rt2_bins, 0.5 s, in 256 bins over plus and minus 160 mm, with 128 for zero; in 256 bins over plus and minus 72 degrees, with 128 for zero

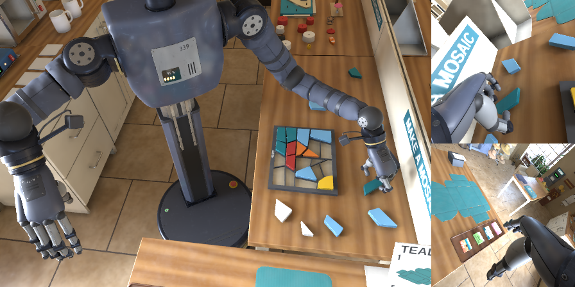R 481 -336 405, 0 0 -100, 100 0 0, 96, tips 15 -12 123, 21 106 124, 4 106 125, -13 107 122, -28 104 102. L 484 478 25, 3 0 -100, -100 -4 -2, 31, tips 15 -15 107, 16 -78 108, 6 -44 74, -10 -40 66, -22 -39 60. Base. Camera 882 -132 978, -62 17 -76, 36 93 -9

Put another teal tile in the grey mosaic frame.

0 128 128 128 128 128 128 0 128 128 128 128 128 128 128 128 128 128 128 128 128 128 128 129 128 110 128 128 128 203 129 122 128 129 134 128 128 128 128 128 128 128 128 128 128 128 128 128
